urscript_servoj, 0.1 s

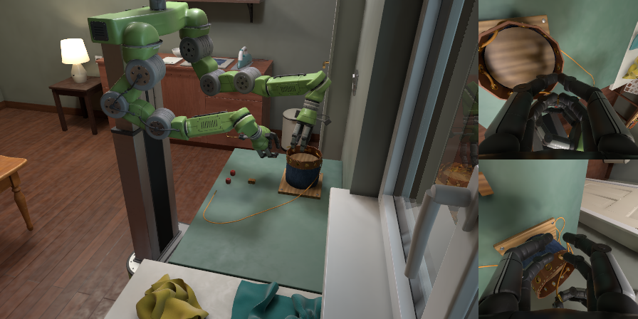R joints -12 -46 96 52 60 -88 -49, 492 27 947, 32 61 -72, -6 77 63, 14, tips 18 -15 147, 18 15 147, -18 16 146, -18 -15 146. L joints -10 33 58 13 76 -136 153, 600 1 994, -15 -39 -91, -4 -91 40, 0, tips 19 4 147, 18 -6 147, -18 -8 147, -18 8 147. Torso joints 707. Base. Camera 818 -1249 1638, -30 82 -49, 94 35 0
servoj([-0.2108, -0.7993, 1.6805, 0.9120, 1.0409, -1.5441, -0.8634]) # right
rq_move(226) # right
set_thumb([0.018, -0.015, 0.147]) # right
set_index([0.018, 0.015, 0.147]) # right
set_middle([-0.018, 0.016, 0.146]) # right
set_ring([-0.018, -0.015, 0.146]) # right
servoj([-0.1737, 0.5676, 1.0039, 0.2338, 1.3336, -2.3679, 2.6736]) # left
rq_move(255) # left
set_thumb([0.019, 0.004, 0.147]) # left
set_index([0.018, -0.006, 0.147]) # left
set_middle([-0.018, -0.008, 0.147]) # left
set_ring([-0.018, 0.008, 0.147]) # left
set_torso([0.707])
set_base([0.000, 0.000, 0.0000])

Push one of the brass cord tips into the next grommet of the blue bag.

servoj([-0.3499, -0.7487, 1.6849, 0.8715, 0.8769, -1.5946, -0.5676]) # right
servoj([-0.1737, 0.5666, 1.0048, 0.2342, 1.3339, -2.3678, 2.6737]) # left
set_thumb([0.019, -0.006, 0.142]) # left
set_index([0.018, 0.009, 0.140]) # left
set_middle([-0.018, 0.008, 0.140]) # left
set_ring([-0.018, -0.007, 0.140]) # left
set_base([0.000, 0.000, 0.0001])
